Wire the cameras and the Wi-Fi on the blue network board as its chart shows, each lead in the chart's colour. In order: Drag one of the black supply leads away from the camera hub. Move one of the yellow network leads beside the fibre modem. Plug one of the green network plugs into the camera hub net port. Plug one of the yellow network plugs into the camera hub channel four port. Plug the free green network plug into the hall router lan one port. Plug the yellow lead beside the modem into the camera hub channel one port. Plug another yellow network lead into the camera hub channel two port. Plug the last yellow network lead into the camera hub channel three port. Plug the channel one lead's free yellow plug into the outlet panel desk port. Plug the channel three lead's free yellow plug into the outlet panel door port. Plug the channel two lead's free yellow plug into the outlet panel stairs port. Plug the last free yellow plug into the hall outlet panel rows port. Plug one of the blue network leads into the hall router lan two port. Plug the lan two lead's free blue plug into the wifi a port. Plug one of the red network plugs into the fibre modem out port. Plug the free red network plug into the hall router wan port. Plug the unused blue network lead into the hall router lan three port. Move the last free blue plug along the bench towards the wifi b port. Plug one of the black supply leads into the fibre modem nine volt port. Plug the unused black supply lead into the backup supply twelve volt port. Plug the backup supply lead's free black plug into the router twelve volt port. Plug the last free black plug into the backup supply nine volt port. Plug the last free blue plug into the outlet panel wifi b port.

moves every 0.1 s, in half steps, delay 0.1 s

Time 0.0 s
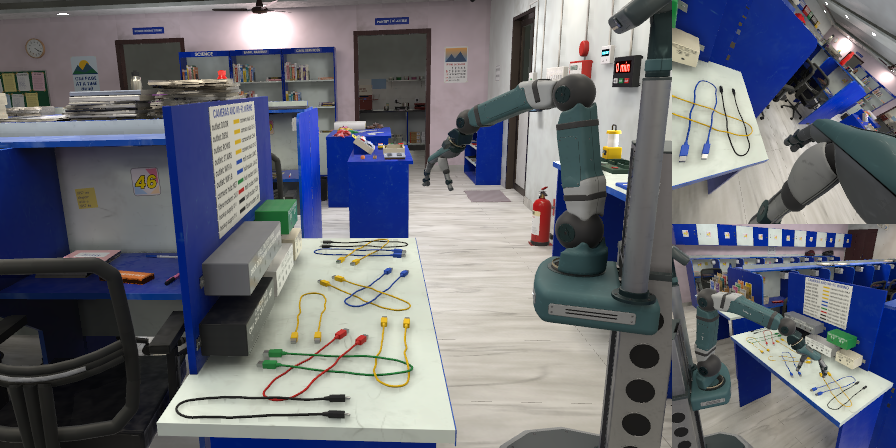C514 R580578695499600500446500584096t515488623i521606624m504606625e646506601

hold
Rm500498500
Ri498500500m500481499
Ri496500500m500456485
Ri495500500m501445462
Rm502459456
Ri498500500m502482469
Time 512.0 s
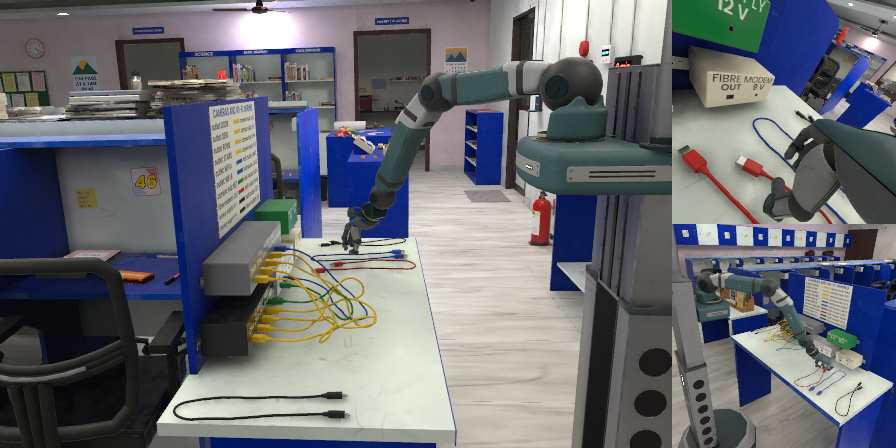C514 R505625662476597491466500594018t517524607i517570608m506543574e563503601

hold
hold
R487502495500498500500t500502499i500498499
R475508491500496500500t500504499i500496499m500500498
R466516488500494500500t500501500i500499500m500500499
R469522490500494498500t500503499i500497499m500500498
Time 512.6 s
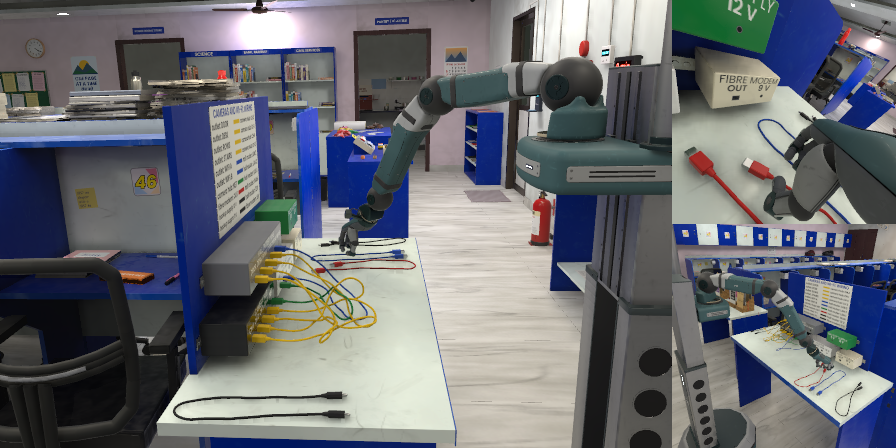C514 R501627661476597491464500593014t517526606i517567607m506543573e562507599

R479530492t500499500i500499500m500500501
R492534497t501502499i501497499m500500499
R498530498t501499501i500501501m500500502
R500524500m500500501
hold
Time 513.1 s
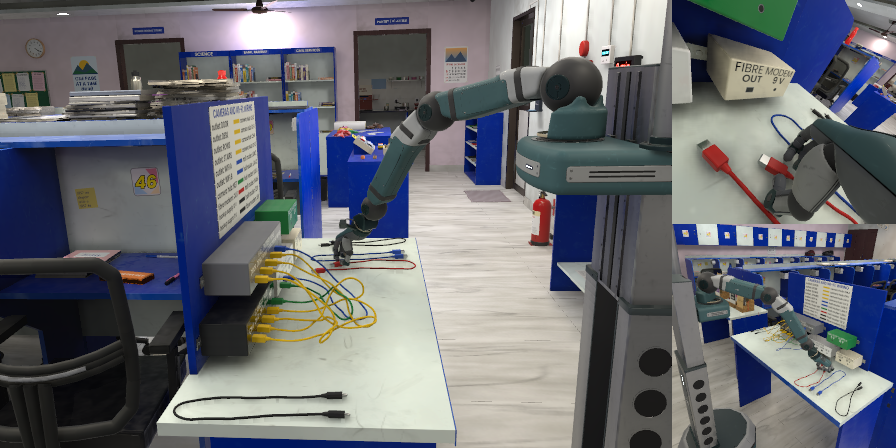C514 R498634660477597490462501593013t518527606i518567608m506543574e561516598

hold
R500500500
hold
Rt500505500i500495500
R500500500500500500500
Ri501495500
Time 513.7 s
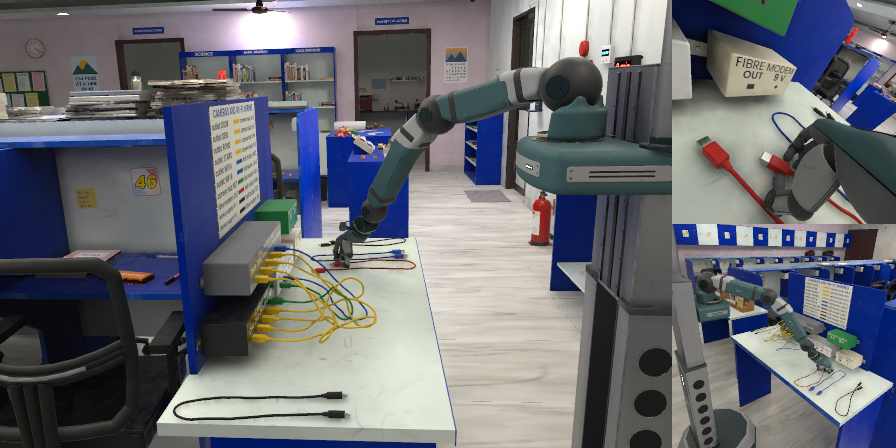C514 R498635660477597490462500593009t518529607i518564608m506543574e561517598

Rt500502500i501495500
Ri501495500
Rt500502500i500495500
Rt500503500i500499500
Rt500500499i500498499
Rt500501498i500497498m500500497
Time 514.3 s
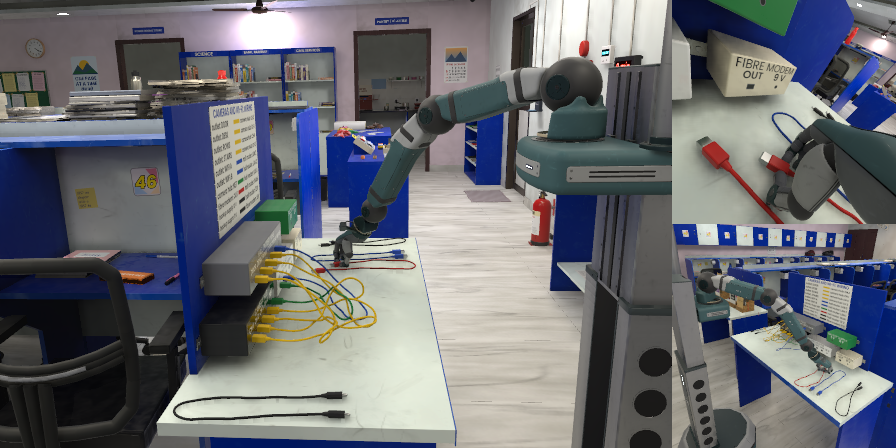C514 R498635660477597490462500593004t518532607i518559609m506543574e561517598

hold
Rt501503499i501496499m500500497
Rm500500497
R500500500500502502500t500502499m500500497
R500500500497512510500i500497498m500500497
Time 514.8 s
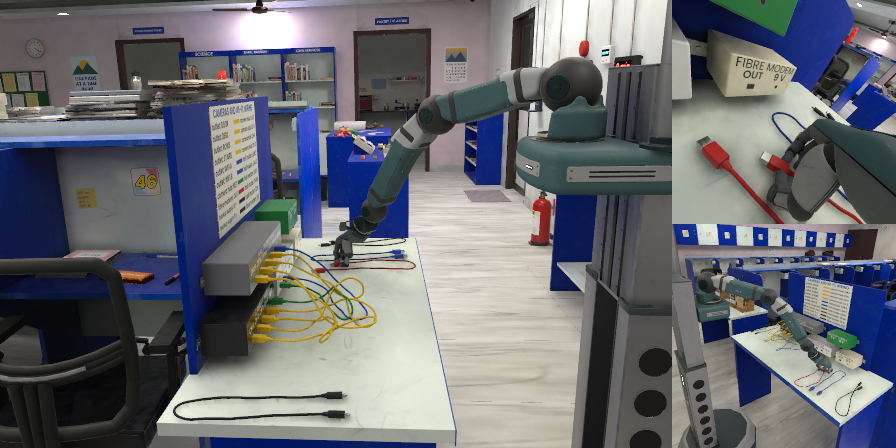C514 R498635660477597490462500593004t518532606i519558608m506543570e561517598

R502502498495524523500
R502504498493540541500m500501498
R502504498490550555500
R502504498490544554500
R502506498495530543500
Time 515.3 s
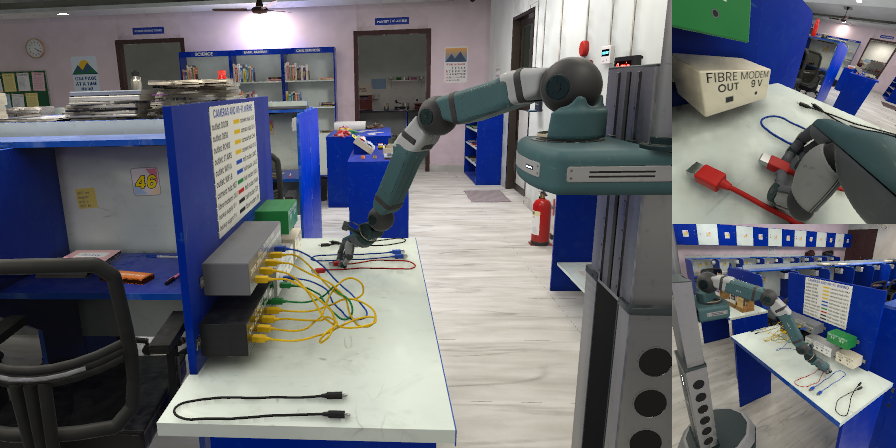C514 R497634660445584496491499600004t518533606i518559608m506544566e562519598

R500504500499516524500
hold
R500502500
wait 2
Rt500503499i501494498
Rt500508496i502490494
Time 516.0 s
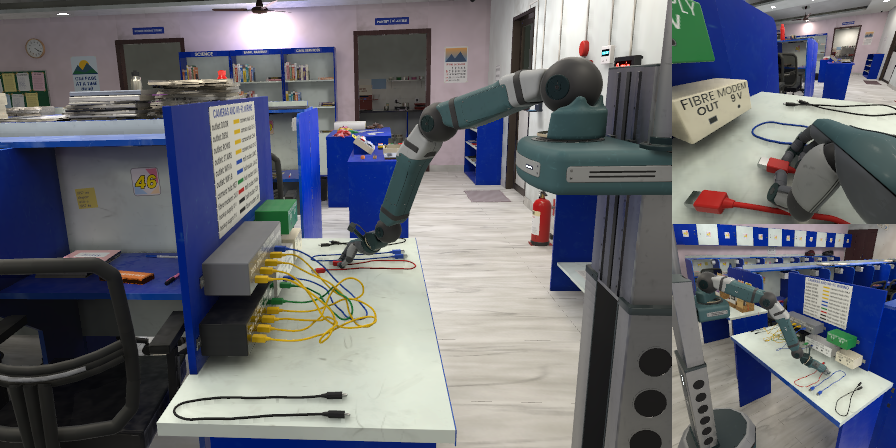C514 R497634660433575501501500600004t518533606i518559608m506544566e562521597

R500492500t501514493i503484491
R500480500t501516491i503483489m500500498
R498460500i503482489m500500497
R500452498t501517491
R498456500i502483489m500501498
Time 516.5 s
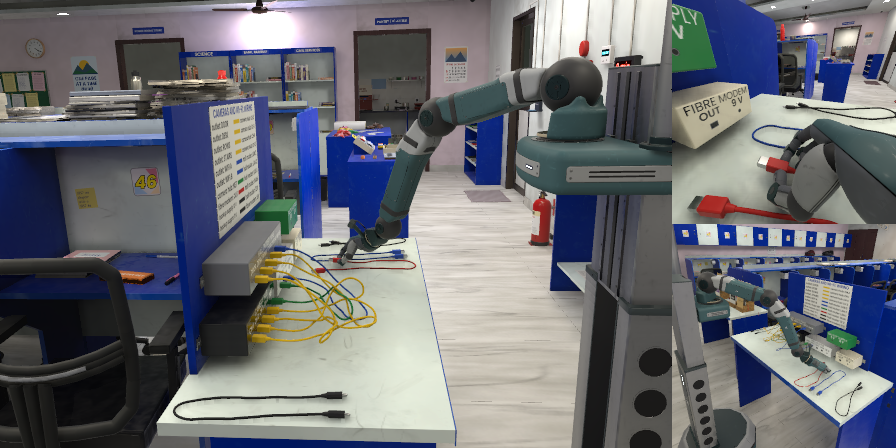C514 R497630660434575501501500600003t518533606i520558608m506544565e562517598

R500470500
R500484500
hold
hold
hold
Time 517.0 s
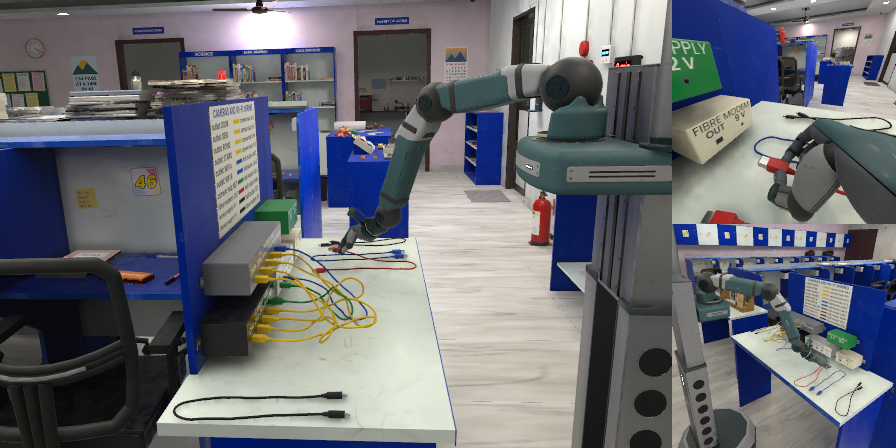C514 R497623660434575501501500600004t518533607i518558609m506545563e561509599

hold
R516488498500502500500
R538474498500504498500
R572456496500506496500
R602448492501508494500
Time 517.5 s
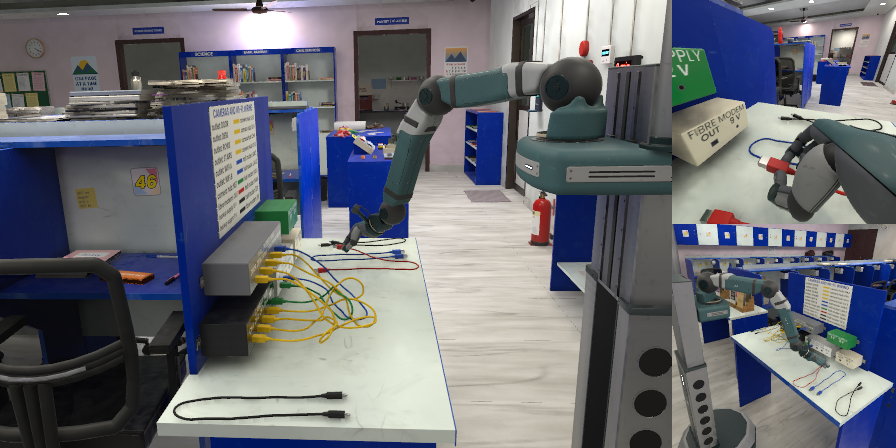C514 R505619660435576503504500600004t518533607i518558609m506545563e563501601

R624450492501512494500
R636460490501514492500
R640476490499516492500
R644490491499518490500
R648504491499518490500
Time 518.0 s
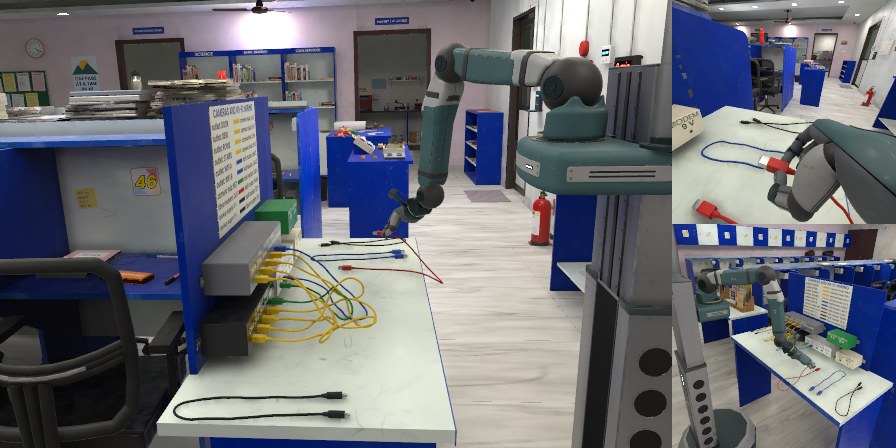C514 R539610658441580511517498599004t518533607i518558609m506545563e576484608

R646512491499520490500
R642520491499520492500
R632522493499520492500
R604520494499516494500
R570514496500512496500
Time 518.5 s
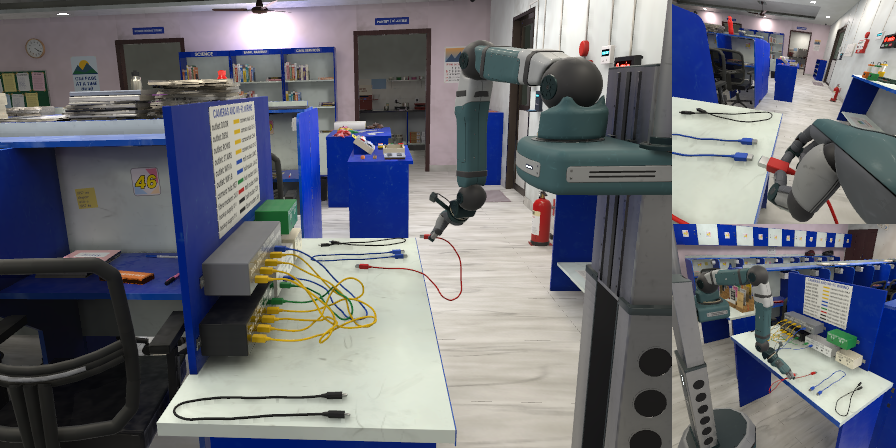C514 R572614656449584520533497594004t518533607i518558609m506545563e593485615

R536508498
hold
hold
hold
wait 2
B503500500
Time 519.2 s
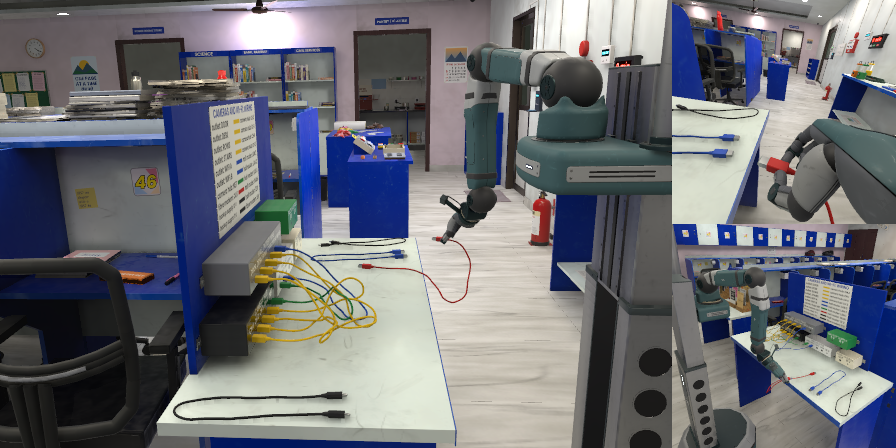C514 R577615655450584521535497594004t518533607i518558609m506545563e596486616

B511500500
B523500501
B535500502
B546500502
B554500503
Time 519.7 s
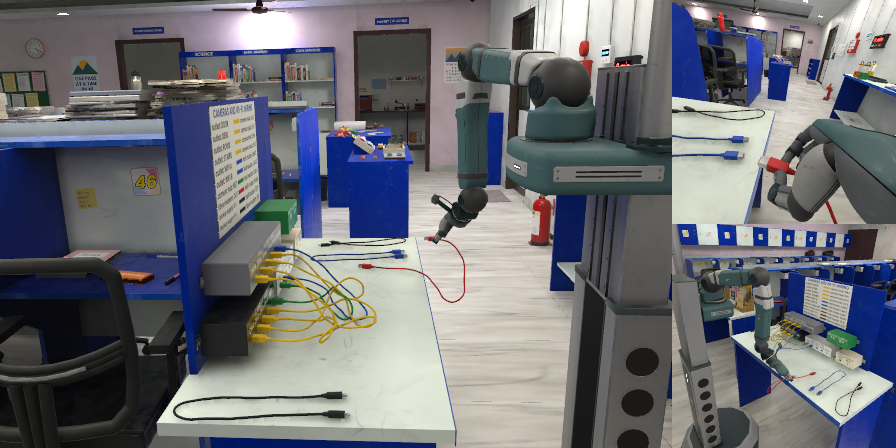C514 R566615656450584521535497594004t518533607i518558609m506545563e582486617

B561500503
Ri504482488 B566500504
B569500503
B569500504
B567500503
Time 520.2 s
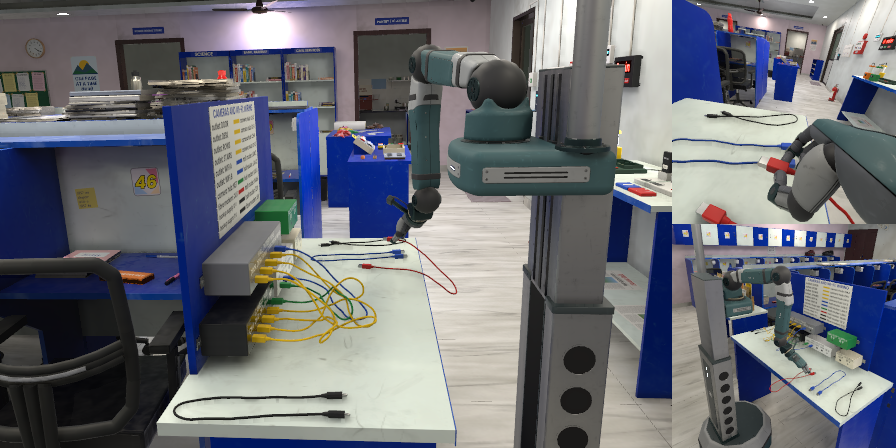C514 R532615659450584521534497594004t518533607i518558609m506545563e548486620

R502500500 B562500503
B554500503
B545500503
B534500502
B523500501
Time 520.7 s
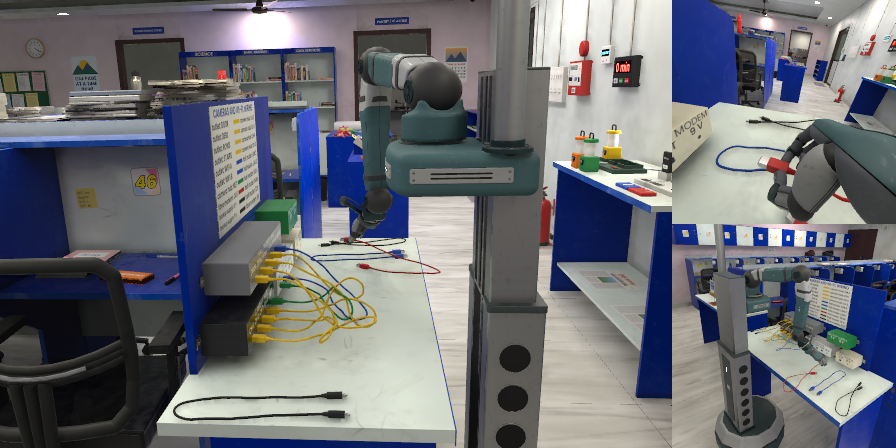C514 R503616662450584520533497594004t518533607i518558609m506545563e521486623

hold
hold
hold
hold
hold
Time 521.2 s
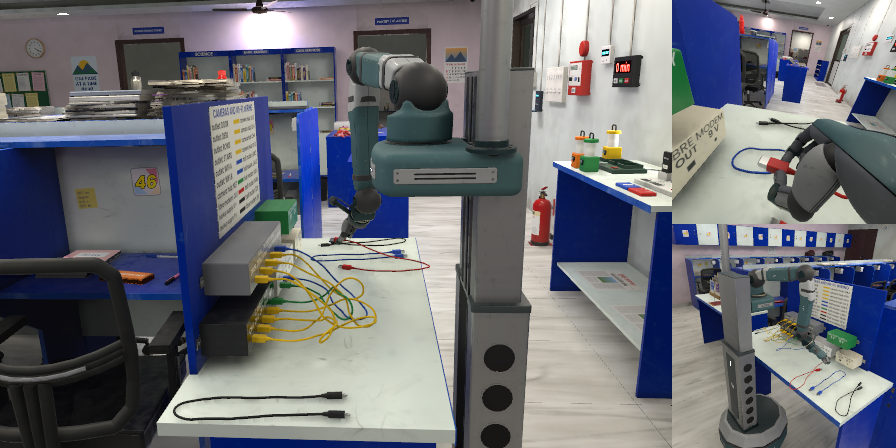C514 R499615662450584520533497594004t518533607i518558609m506545563e519486623

hold
hold
R492508505500498500500
R481520510500496500500
R465530515500494500500
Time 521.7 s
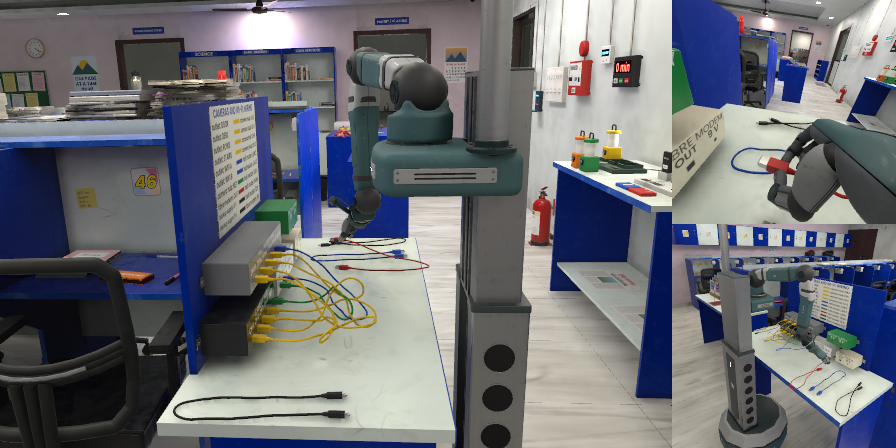C514 R498617662450584520532497595004t518533607i518558609m506545563e518488623

R455536518500492500500
R451534517500490500500
R453528512500492500500
R465516509500494500500
R476506504502496500500
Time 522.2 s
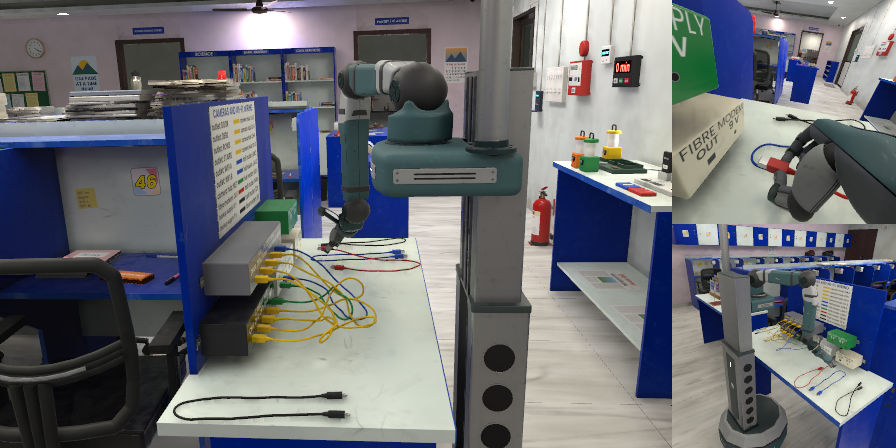C514 R487625666448584516526497597004t518533607i518558609m506545563e512495622

R488502501
hold
R500500500500500500500
hold
hold
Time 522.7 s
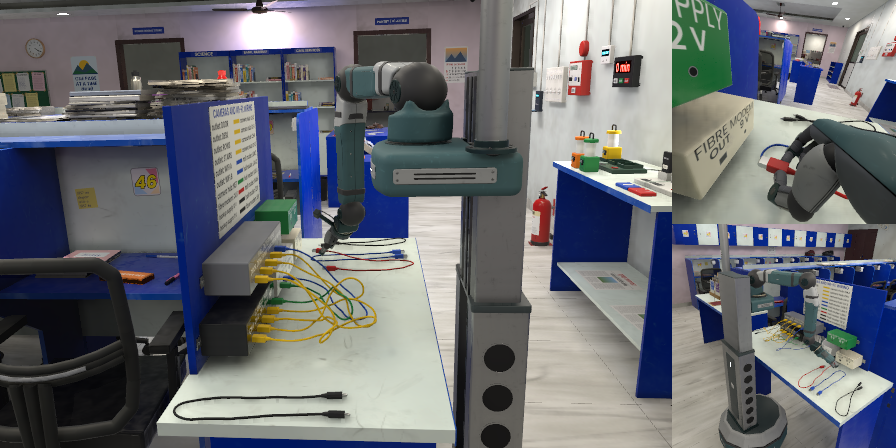C514 R484625667448584516524497597004t518533607i518558609m506545563e511496621

R492498499
R484498497500498500500
R473498494500494500500
R467498493500494500500
R465496493500494500500
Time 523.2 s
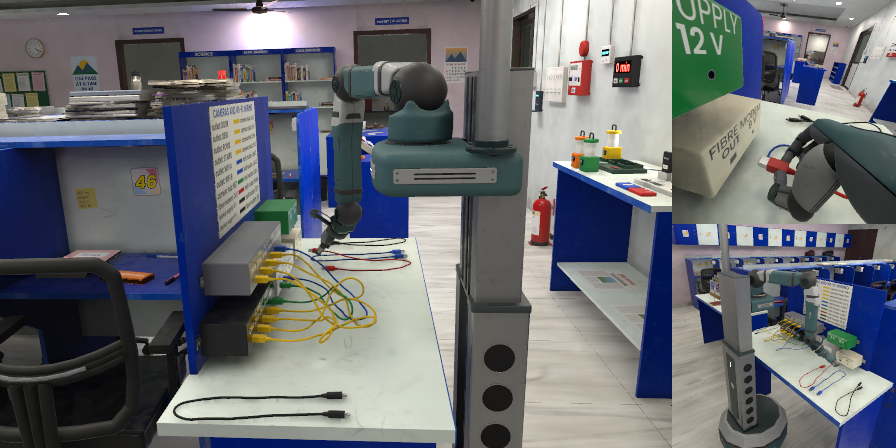C514 R480625666447584514521497598004t518533607i518558609m506545563e508496620

R467496495500494500500
R472498499500496500500
R480498500500496500500
R484498501
R486498501500498500500
